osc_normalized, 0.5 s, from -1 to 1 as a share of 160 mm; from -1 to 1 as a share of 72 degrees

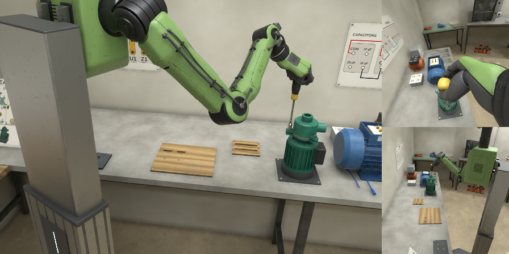R 603 -397 384, 59 13 -79, 10 -99 -10, 24, tips 15 26 124, 24 64 126, 7 67 124, -10 43 56. Base. Camera -530 -760 767, 72 52 -46, 60 -80 2

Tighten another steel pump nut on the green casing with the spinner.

[0.021, 0.003, 0.007, -0.074, 0.337, 0.244, 0.32, -0.003, -0.042, 0.004, 0.002, 0.041, 0.002, 0.001, 0.030, 0.002, 0.000, -0.010, 0.019, 0.000, 0.000, 0.000]
